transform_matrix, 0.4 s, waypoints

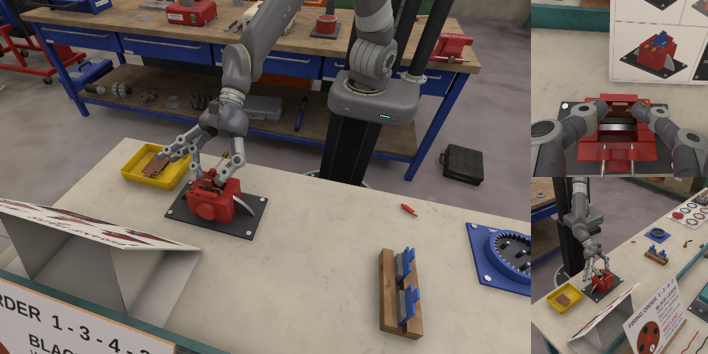R 657 -275 140, 76 2 -65, 6 -100 3, 28, tips 0 -27 176, 30 122 160, 0 25 178, -30 125 157. Base. Camera 1037 27 610, -64 -27 -72, -38 92 0
matrix: 0.646 0.057 0.762 0.657 0.063 -0.998 0.021 -0.275 0.761 0.035 -0.648 0.140; gripper: 0.028; thumb: 0.000 -0.027 0.176; index: 0.030 0.122 0.160; middle: 0.000 0.025 0.178; ring: -0.030 0.125 0.157
base: 0.000 0.000 0.000

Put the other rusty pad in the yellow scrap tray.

matrix: 0.645 0.058 0.762 0.664 0.061 -0.998 0.024 -0.275 0.762 0.032 -0.647 0.133; index: 0.030 0.124 0.157
